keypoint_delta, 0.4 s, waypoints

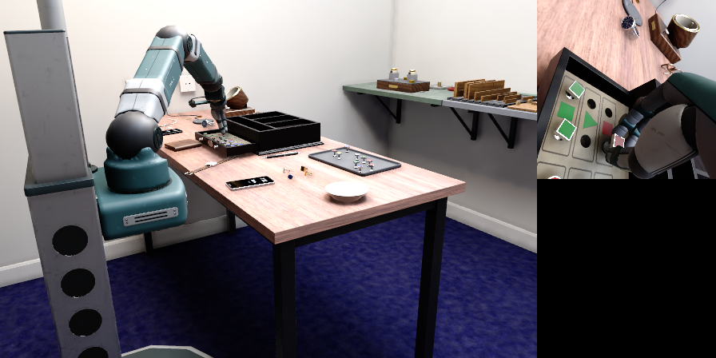R -186 365 1716, 18 98 7, -7 -6 100, 7, tips 15 34 124, 21 59 126, 4 52 124. Base. Camera 419, -1 31 95, 100 3 0

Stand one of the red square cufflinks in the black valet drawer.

R500504500499500507500501494t501506498i500494498m500500500 B500500500
